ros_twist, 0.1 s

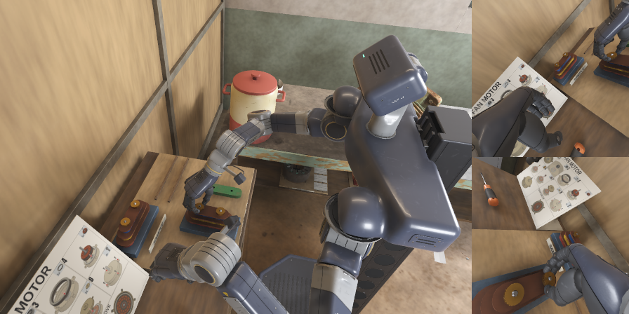R 474 65 114, 1 0 -100, 72 69 1, 17, tips 7 30 124, 24 60 124, 6 64 126, -10 43 55, -22 42 51. L 438 333 215, -1 -1 -100, -94 33 0, 40, tips 15 -19 124, 21 -74 126, 4 -74 126, -12 -75 122, -27 -76 110. Base. Camera 270 640 912, 12 -72 -69, -98 -20 4

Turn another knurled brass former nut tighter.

right_twist: {linear: {x: 0.000, y: -0.006, z: 0.000}, angular: {x: 0.06, y: -0.01, z: -0.20}}
right_gripper: {position: 0.003}
right_thumb: {thumb_x: 0.000, thumb_y: 0.000, thumb_z: 0.000}
right_index: {index_x: 0.000, index_y: 0.000, index_z: 0.000}
right_middle: {middle_x: 0.000, middle_y: 0.000, middle_z: 0.000}
right_ring: {ring_x: 0.000, ring_y: 0.000, ring_z: 0.000}
right_little: {little_x: 0.000, little_y: 0.000, little_z: 0.000}
left_twist: {linear: {x: 0.000, y: 0.000, z: 0.000}, angular: {x: 0.00, y: 0.00, z: 0.00}}
left_gripper: {position: 0.040}
left_thumb: {thumb_x: 0.000, thumb_y: 0.000, thumb_z: 0.000}
left_index: {index_x: 0.000, index_y: 0.000, index_z: 0.000}
left_middle: {middle_x: 0.000, middle_y: 0.000, middle_z: 0.000}
left_ring: {ring_x: 0.000, ring_y: 0.000, ring_z: 0.000}
left_little: {little_x: 0.000, little_y: 0.000, little_z: 0.000}
cmd_vel: {linear: {x: 0.000, y: 0.000}, angular: {z: 0.00}}
